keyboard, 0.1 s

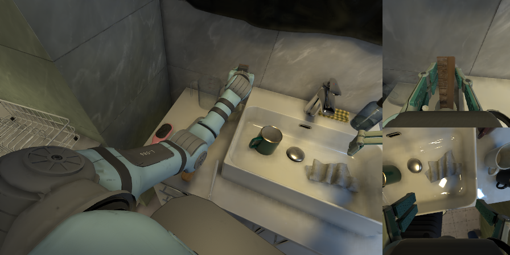R 485 436 229, 0 100 0, 81 0 -59, 120. L 201 449 626, 28 41 87, 95 0 -31, 38. Camera 642, 0 78 62, 100 0 0

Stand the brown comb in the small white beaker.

L> d1 x5
